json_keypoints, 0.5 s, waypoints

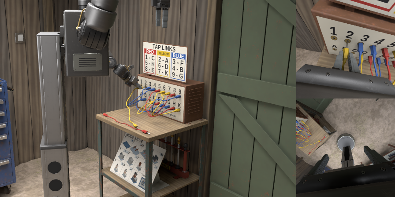R 378 -78 1444, 0 0 -100, 0 -100 0, 110. L 419 676 982, 68 37 -64, 47 -88 0, 17. Base. Camera 1 -1576 1510, 20 94 -26, 98 -21 2
{"right": {"points": [378.6, -77.6, 1564.3, 378.5, -12.5, 1444.3, 378.5, -142.5, 1444.3]}, "left": {"points": [337.7, 631.6, 1058.4, 428.0, 659.0, 982.0, 410.4, 692.0, 982.1]}, "base": [0.0, 0.0, 0.000]}

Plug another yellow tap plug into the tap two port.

{"right": {"points": [378.7, -77.7, 1564.3, 378.6, -12.7, 1444.3, 378.7, -142.7, 1444.2]}, "left": {"points": [370.1, 649.0, 1058.0, 456.9, 684.7, 982.6, 447.4, 702.4, 982.7]}, "base": [-0.2, 0.0, 0.001]}
